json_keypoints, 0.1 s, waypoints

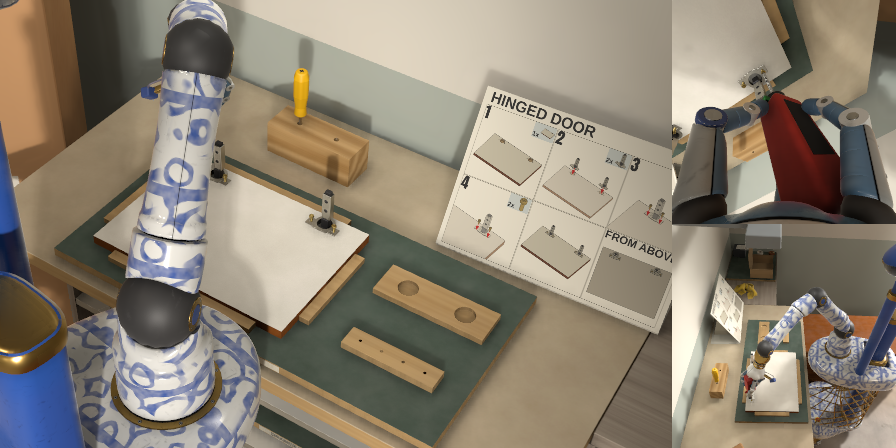R 503 380 184, 26 22 -94, 72 61 34, 43, tips 0 -28 145, 26 16 146, -25 16 145. Base. Camera -597 -817 1411, 57 46 -68, 65 -76 4
{"arm": {"points": [471.8, 353.1, 296.6, 480.5, 360.7, 173.1, 525.4, 398.7, 194.4], "thumb": [0.0, -27.6, 144.8], "index": [26.0, 16.4, 145.5], "middle": [-24.8, 16.1, 145.3]}, "base": [0.0, 0.0, 0.000]}

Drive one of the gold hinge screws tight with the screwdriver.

{"arm": {"points": [473.0, 353.4, 291.1, 486.0, 365.1, 170.0, 520.3, 394.5, 186.0], "thumb": [0.0, 0.1, 131.1], "index": [-14.9, -3.8, 117.6], "middle": [15.1, -4.0, 118.3]}, "base": [-0.2, 0.3, 0.000]}
